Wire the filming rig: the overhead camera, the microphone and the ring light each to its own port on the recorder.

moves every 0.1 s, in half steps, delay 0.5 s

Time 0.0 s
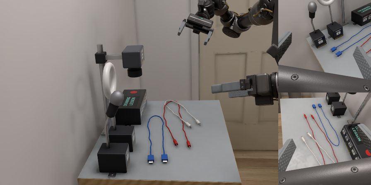C520 R553567585456546423411465529110e623571669 L548576444418525551557542571110e647594379

hold
B500500506
B500500521
L501500498 B500500540
R499500494 B500500553
L502500494 B500500554
B500500545
B500500528
R501500506 L499500504
L498500506
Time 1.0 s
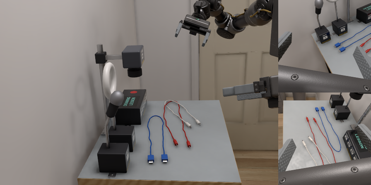C520 R547568573464546419409465520110e609571664 L557576432413525542549542576110e662594378

R499500504
hold
hold
hold
hold
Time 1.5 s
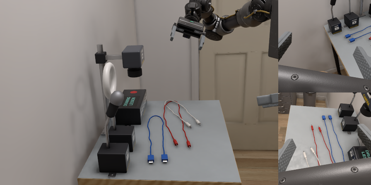C520 R543567562472546416407465512110e596571658 L565576422409525534542542581110e675594378

R500500497498500499500
R497502493497500498500
R498504489495498497500e493510493
R496506485493498495500e490512490
R496506482493498493500e486514488
R495508477491496491500e485516487
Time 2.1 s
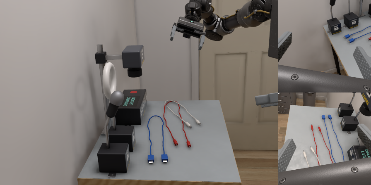C520 R543567562472546416407465512110e596571658 L565576423410525534542542580110e674594378

R494508471491496491500e482518484
R492510467490496490500e478520482
R492510463489494487500e475520480
R494514457488492486500e473522476
R493514451488492486500e470522474
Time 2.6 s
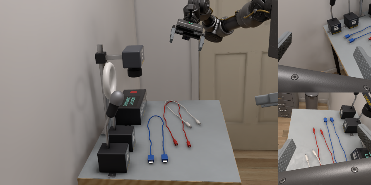C520 R542568559474543414406468512110e595573657 L565576423410525534542542580110e674594378

R494516447488492486500
R493516441489492485500
R496516436489490485500e459518464
R498518430492488484500e455512463
R501520427493488483500e453510459
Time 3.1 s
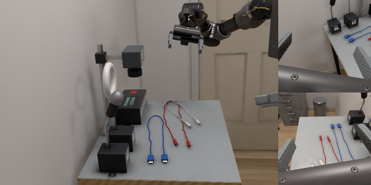C520 R541571551482538409403479510110e589578652 L565576423410525534542542580110e674594378

R503522424494488484500e451508455
R507524421496486485500e449504454
R509526418499486487500e444500451
R511528419502486487500e444494451
R515532420505486486500e444488448
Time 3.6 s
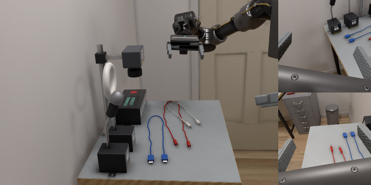C520 R540575535495530405400492503110e579583643 L565576423410525534542542580110e674594378

R516536423508486489500e444480448
R518538427510486493500e445474449
R519544432513486492500e445468449
R516546440516488494500e449464451
R514552446520490497500e450460450
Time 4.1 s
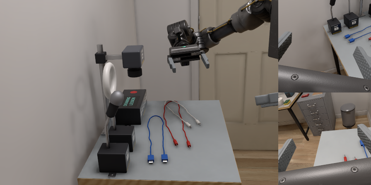C520 R542582514511529405401507490110e563583629 L565576423410525534542542581110e674594378

R510554455520490499500e453454452
R507558466520492502500e456450454
R499558477522494503500e462448461
R495558487525496506500e465446460
R485558497526496509500e468442462
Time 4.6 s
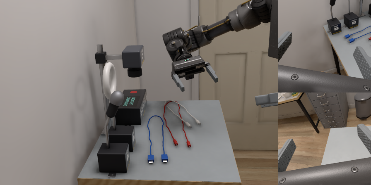C520 R546593497524537410403515480110e550575616 L565576423410525534542542581110e674594378

R478556504525498510500e473442466
R472552512524500512500e476440468
R467548518524502512500e479440471
R461542527524502512500e483444473
R458538531521502512500e486448478
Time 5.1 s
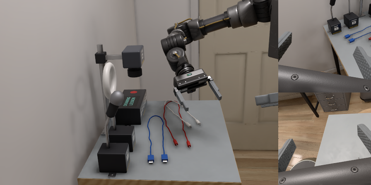C520 R546607490528554421404517477110e541562605 L565576423410525534542542581110e674594378

R455530532520502514500e489450480
R457526533518504513500e493454485
R457520533516504512500e493458485
R460518533515504510500e495462487
R462510529513504509500e495464489
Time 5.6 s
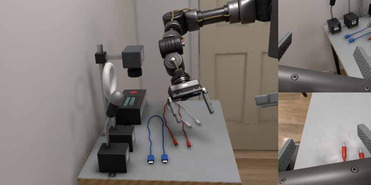C520 R539618493523569432403512480110e537551599 L565576423410525534542542580110e674594378

R467508526511504508500e497470490
R475506521510502507500e497478493
R482502514e499482494
R487502511503500502500
hold
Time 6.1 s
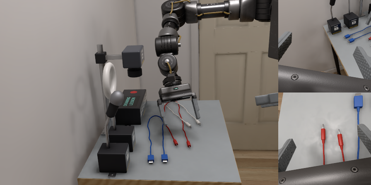C520 R529625501513580442401505484110e535540595 L565577423410525534542542580110e674594378

hold
hold
hold
hold
hold
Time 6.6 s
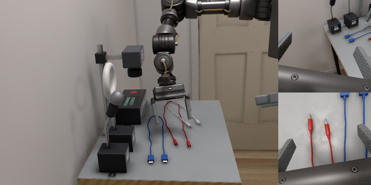C520 R522626506508585447401501486110e535535594 L565576423410525534542542581110e674594378

R501500498
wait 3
R501504498502502501460
R501512498502502501460
R502522494500502500460
R500528493499502502460
R501532491499502502460
R501532491500502500460
R501532488500502500467
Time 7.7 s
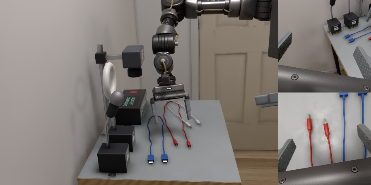C520 R522626505508585448401500486110e535535593 L565576423410525534542542580110e674594378

R501532488
R503534490
R501532491
R503532490
R503528490500502500500
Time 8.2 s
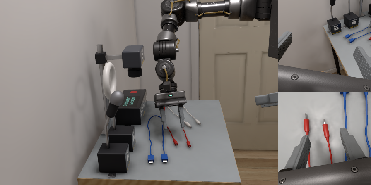C520 R522634503506585448401500488039e534541590 L565576423410525534542542580110e674594378

R500522493
R501514496
R500508497
hold
hold
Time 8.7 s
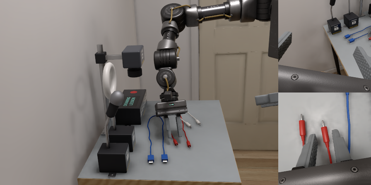C520 R523641501506585448401500488027e534546587 L565576423410525534542542580110e674594378

hold
R500500500500500500473
hold
hold
hold
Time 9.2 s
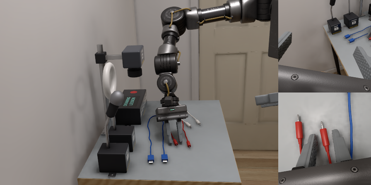C520 R523645500506585448401500489027e534548585 L565576423410525534542542580110e674594378

hold
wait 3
R502480501
R501460506500504500500
R499438526500516500500
R499432553500532500500
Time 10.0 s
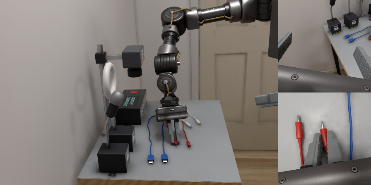C520 R523645500506585448401500489010e534548585 L565576423410525534542542580110e674594378

R497448586500550500500e521464598 Le500500500
R497474611500566500500e529480611
R496494623500572500500e537500610
R496502627500574500500e542506603
R496502627500574500500e545504588
R499504629500576500500e542502582
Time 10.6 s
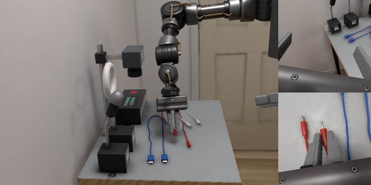C520 R523633506498585447400499504010e536540598 L565577422410525534542542581110e674594378

R499502629500574500500e542500572
R499502629500574500500
R499502632500576500500e540504558
R499502632500576500500e537504548
R500504635501576498500e529500538
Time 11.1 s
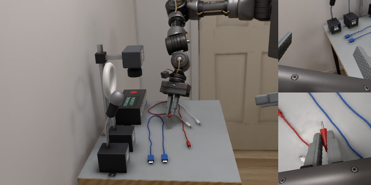C520 R521631534470585456417500556010e544540619 L565576423410525534542542580110e674594378

R494506629501572498500e521496525
R473512614503562500500e512498514
R453518590503548500500e504502505
R446518555503528500500e497504498
R454514526e495502494
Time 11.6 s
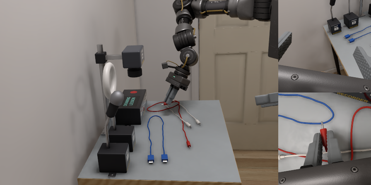C520 R521631566450585482467501594010e554541635 L565576423410525534542542580110e674594378

R474508509e494498498
R492502501
hold
hold
hold
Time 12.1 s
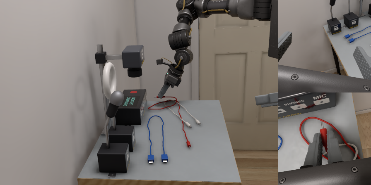C520 R513635591448585508514500599010e558541639 L565576423410525534542542580110e675594378

R493500500
R487500501497502500500
R484500501
R486502502
R489500502
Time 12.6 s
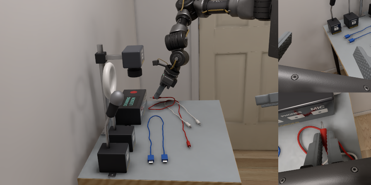C520 R511635592447585508514500599010e557541639 L565576423410525534542542580110e675594378

R489500502
R489500502
R489500502
R489500502
R487500501
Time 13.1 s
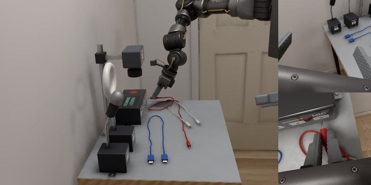C520 R508636592448585507515501599010e557541639 L565576423410525534542542580110e675594378

hold
hold
hold
R486500502
R479500502
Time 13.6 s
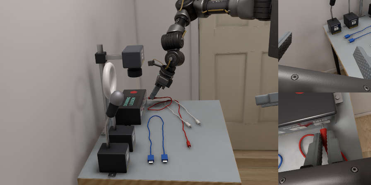C520 R505636593448585507515501599010e557541638 L565576423410525534542542580110e675594378

R476500503
R475500504
R473500503
R473500503
hold
hold
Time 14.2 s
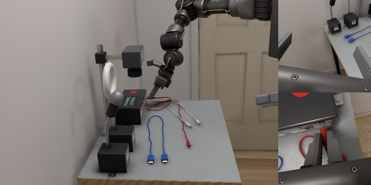C520 R504636593448585507515501599010e557541638 L565576423410525534542542580110e675594378

R487500501
R494500501
R498500499
R503500500
hold
